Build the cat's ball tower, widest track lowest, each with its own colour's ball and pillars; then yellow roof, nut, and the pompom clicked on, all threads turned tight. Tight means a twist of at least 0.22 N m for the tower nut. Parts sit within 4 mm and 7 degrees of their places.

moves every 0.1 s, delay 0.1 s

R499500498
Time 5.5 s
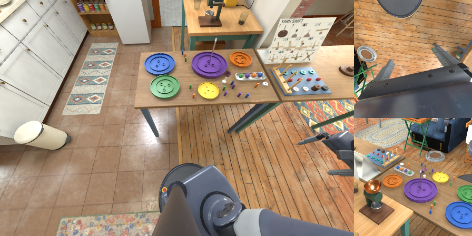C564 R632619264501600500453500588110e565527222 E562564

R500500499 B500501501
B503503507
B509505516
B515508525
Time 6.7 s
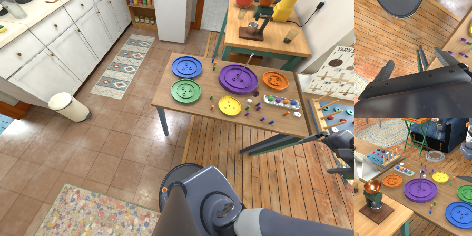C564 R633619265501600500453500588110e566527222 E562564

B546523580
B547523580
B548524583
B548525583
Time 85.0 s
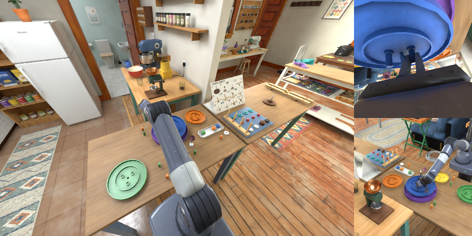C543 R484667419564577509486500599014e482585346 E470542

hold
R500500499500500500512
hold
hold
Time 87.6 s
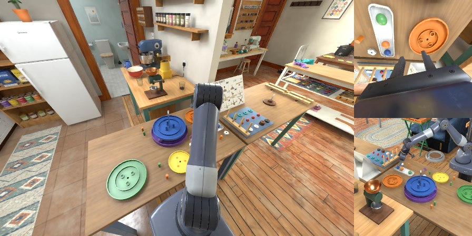C543 R552650431517595527416500555045e528560339 E470542

R553525490497485501500
R552529489497485501500
R549530488498486501500
R544532488498488501500
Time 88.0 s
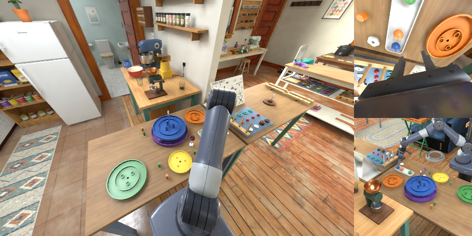C543 R575662427509596526406500534045e542567341 E470542

R536531490499490500500
R524526494499493500500
R512519497500496500500
R504510499
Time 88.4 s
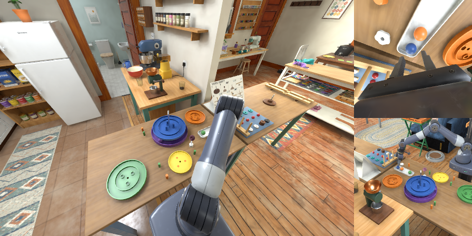C543 R588674424505597525402499522045e553576343 E470542

hold
hold
hold
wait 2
R498498499
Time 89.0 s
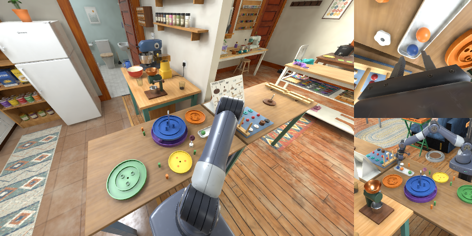C543 R589676424505597526402500521045e554577344 E470542

hold
hold
hold
R500505499
R500511500
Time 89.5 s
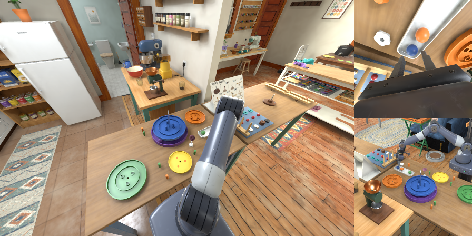C543 R589676424505597526402500521045e554577344 E470542

R501516500
R501517501
R500515500
R499510500
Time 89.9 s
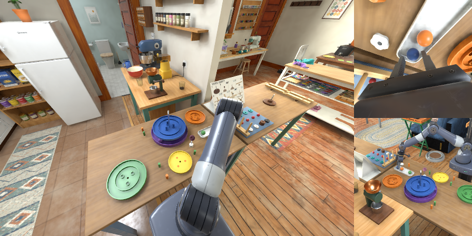C543 R589682424505597525402500521045e555581345 E470542

R499504500
R500500500
hold
R500499499500500500485
hold
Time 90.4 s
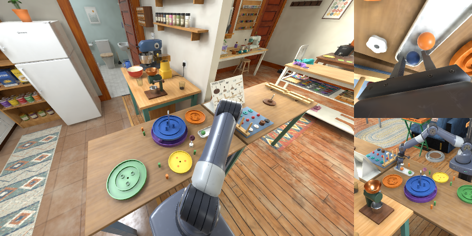C543 R589685425505597525402500521045e555583346 E470542

hold
hold
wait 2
R500499500500500500495
hold
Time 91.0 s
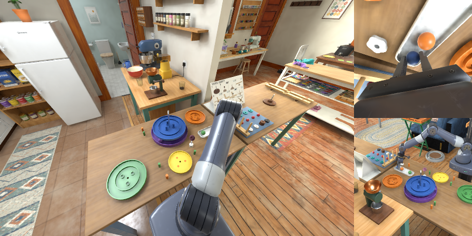C543 R589685425505597525402500521034e555583346 E470542

hold
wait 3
R499491499
R496481498
R485471493500497499500
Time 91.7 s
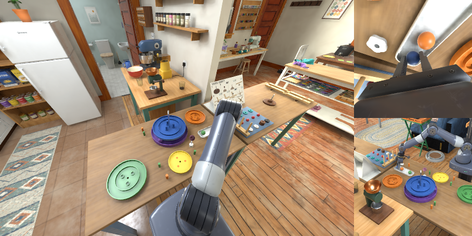C543 R589684425505597525402499521034e555582346 E470542

R472467488500494500500
R461469484500491500500
R452474481500489500500
R447479478500488500500
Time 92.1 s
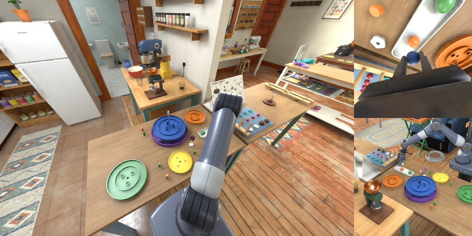C543 R579671421503596526401500513034e548569340 E470542

R447483477499488500500
R446487477499488500500
R445490477500488501500
R445492477500488501500
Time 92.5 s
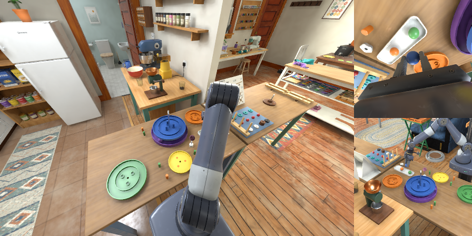C543 R556664412500597526400501496034e537556332 E470542

R446494477500488500500
R445496476499488500500
R444498476499487501500
R446500477500488501500
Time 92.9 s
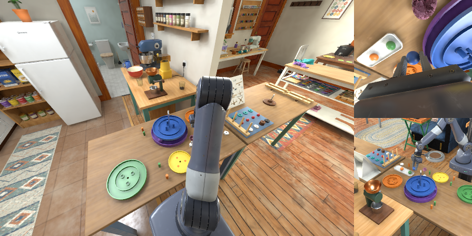C543 R532662402495597525403501478034e526548325 E470542

R446502477500488500500
R450503478500489500500
R456504480500490501500
R468504486500493501500
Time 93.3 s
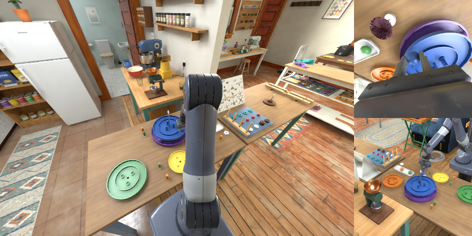C543 R509663392491597524408501461034e517545320 E470542

R479504491500495501500
R490503495
hold
R500499500
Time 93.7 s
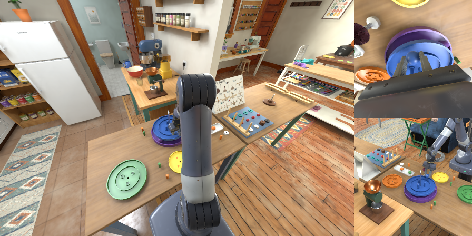C543 R499664388488597523412500453034e513544319 E470542

hold
R501500500
R501506500
R501511500
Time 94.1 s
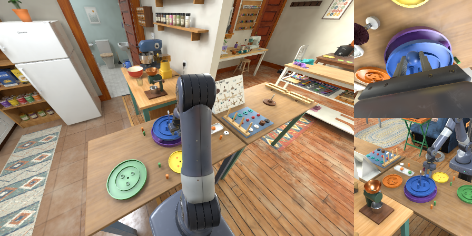C543 R499665388488596523411500453034e513545319 E470542

R501512500
R501509500
R500505500
R500502499
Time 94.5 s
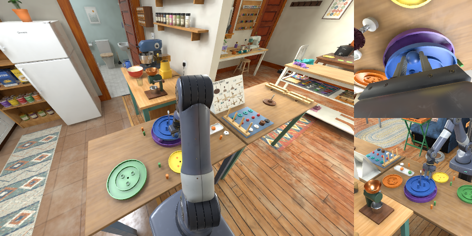C543 R499669388488597523411500453034e513547323 E470542

R500501499
hold
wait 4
R501500500
hold
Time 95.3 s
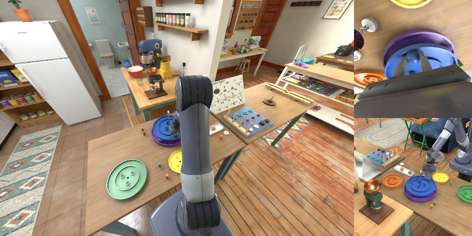C543 R499670388488597523411500453034e513547323 E470542

hold
hold
R501500499500500500510
hold
hold
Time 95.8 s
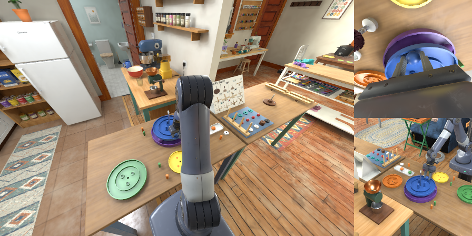C543 R499670388488597523411500453042e513547323 E470542

hold
R500499500
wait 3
R501491498
R502483496
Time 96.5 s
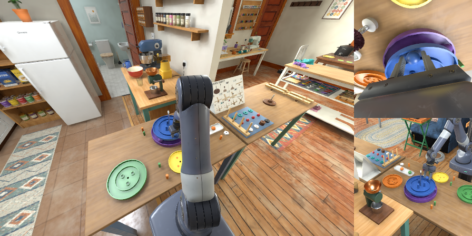C543 R499670388488597523411500453044e513547323 E470542

R498481492499499499500
R492485487499497499500
R480491478498494499500
R469497470496492498513
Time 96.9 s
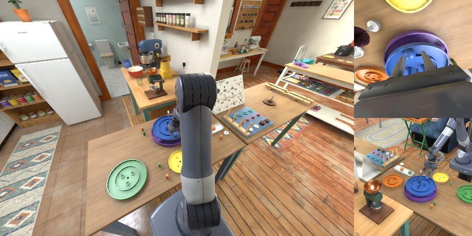C543 R497663384488597522413500451044e513543317 E470542

R460502466495490497500
R456506463495489497500
R456509463495488497500
R456510463496488497500
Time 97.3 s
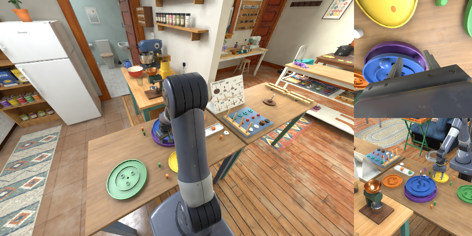C543 R479664369490599513421500438057e506541312 E470542

R456511463496488496500
R457511464496489496500
R456512464495489496500
R458512466496489497500
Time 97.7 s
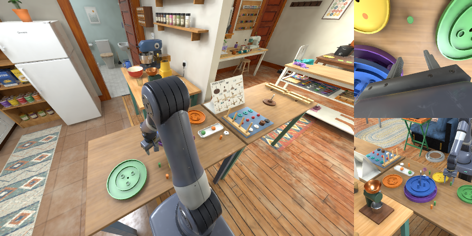C543 R460669353495600506433501426057e494543309 E470542

R461513468496489497500
R466512472497491497500
R476511481498494498500
R486509488499496499500
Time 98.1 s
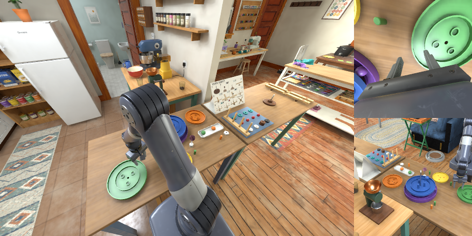C543 R444675340500600501445501417057e482547307 E470542

R494505495
hold
hold
hold
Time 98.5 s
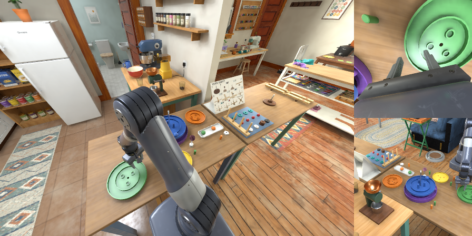C543 R441677338500600500447501415057e478549307 E470542

hold
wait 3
R500505501
R499512502
R498517502
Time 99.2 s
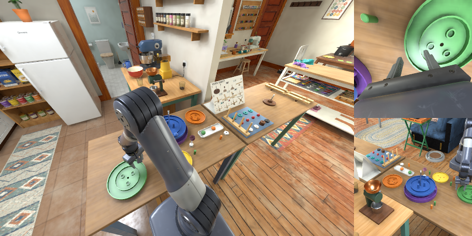C543 R441678339500600500447500415057e478550308 E470542

R499519502
R500516501
R501511500
R501505500
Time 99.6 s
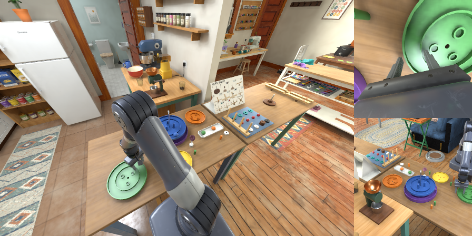C543 R440686339500600500447500415057e473554311 E470542

hold
hold
R501499499500500500460
R501499499500500500460
R501499500500500500460
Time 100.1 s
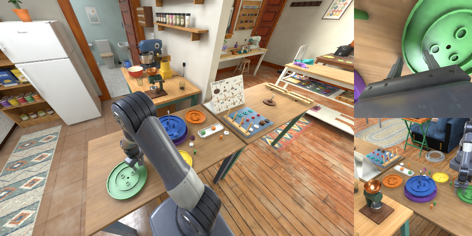C543 R440687339500600500447500415055e473555312 E470542

R501499500500500500460
R501500500500500500490
R501500500500500500490
R501500500500500500490
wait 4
R501490500
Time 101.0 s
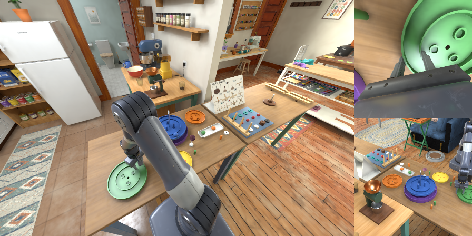C543 R440687339500600500447500415044e472555312 E470542

R501479501500501500500
R505469505500502501500
R511463510499504501500
R518460518499507501500
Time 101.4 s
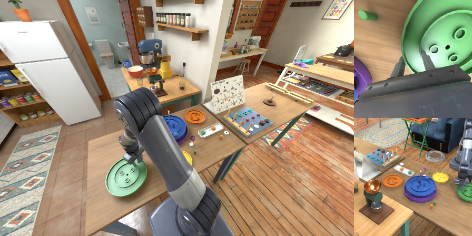C543 R442677341500600501445501416044e477551309 E470542

R523459525500509500500
R527462529500510500500
R528463530499510500500
R529464531499511500500
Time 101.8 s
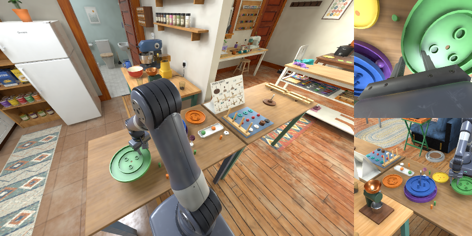C543 R452660352500600500434500425044e489543306 E470542

R530466532500511500500
R531467533500511500500
R530468532500511500500
R531469533500511500500
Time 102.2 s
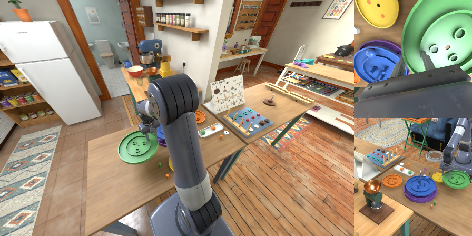C543 R465646366500600500423500436044e499540306 E470542

R532470534500512500500
R532472535500512500500
R533472536500512500500
R533475535500512501500
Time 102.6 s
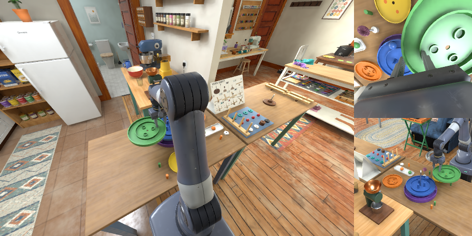C543 R478633381501600500413500451044e505540309 E470542

R534476536501513501500
R535479537501513500500
R536482537500513500500
R537486538500513500500
